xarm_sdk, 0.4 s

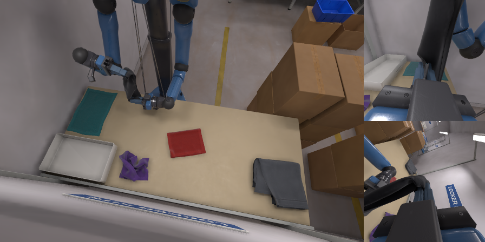R 455 -10 516, 16 97 -17, 19 14 97, 6. L 459 -31 273, 8 -100 0, -99 -8 -13, 9. Base. Camera 955 367 1186, -41 -7 -91, -18 98 0
right.set_servo_cartesian([454.6, -10.4, 516.1, 100.1, -9.5, 169.0])
right.set_gripper_position(51)
left.set_servo_cartesian([459.2, -30.6, 272.9, -89.2, -82.4, -176.3])
left.set_gripper_position(77)
base.move(0.0, 0.0, 0.0)

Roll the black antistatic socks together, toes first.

right.set_servo_cartesian([455.1, -7.2, 518.2, 100.0, -9.5, 169.0])
right.set_gripper_position(35)
left.set_servo_cartesian([460.3, -29.1, 280.7, -89.4, -65.8, -176.1])
left.set_gripper_position(52)
base.move(0.1, 0.1, 0.0)
